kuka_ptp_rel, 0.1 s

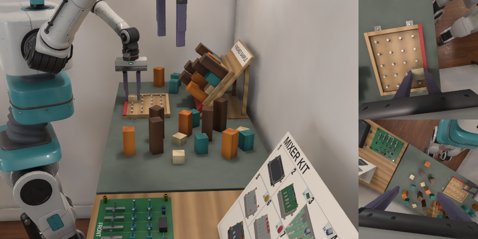R joints -22 139 46 92 -44 99 -145, 403 -278 392, 0 0 -100, 0 100 0, 128. L joints 107 38 -125 109 -84 63 -45, 427 179 38, 0 -1 -100, -93 36 0, 37. Torso joints 394. Camera -79 -1379 675, 38 82 -42, 91 -42 1

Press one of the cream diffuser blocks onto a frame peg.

L: GRIP(58.0)
